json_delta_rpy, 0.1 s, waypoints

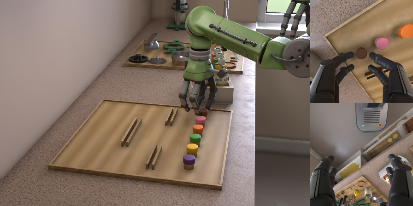R 356 -156 219, 0 0 -100, 0 100 0, 126, tips 18 -74 147, 18 74 147, -18 74 147, -18 -74 147. L 409 261 44, 0 0 -100, -13 99 0, 36, tips 18 26 146, 18 -26 146, -18 -26 147, -18 26 147. Base. Camera -437 1155 591, 70 -60 -40, -65 -76 0

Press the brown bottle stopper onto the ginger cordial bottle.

{"left": {"position": {"x": 0.0, "y": 0.8, "z": -9.5}, "rotation": {"roll": 0.0, "pitch": -0.2, "yaw": 0.0}, "grip": 0.29, "thumb": {"thumb_x": 0.0, "thumb_y": 0.8, "thumb_z": -0.1}, "index": {"index_x": 0.0, "index_y": -1.0, "index_z": -0.1}, "middle": {"middle_x": 0.0, "middle_y": -1.1, "middle_z": -0.1}, "ring": {"ring_x": 0.0, "ring_y": 0.4, "ring_z": -0.1}}, "base": {"forward": 0.2, "left": 0.2, "turn_left": 0.0}}
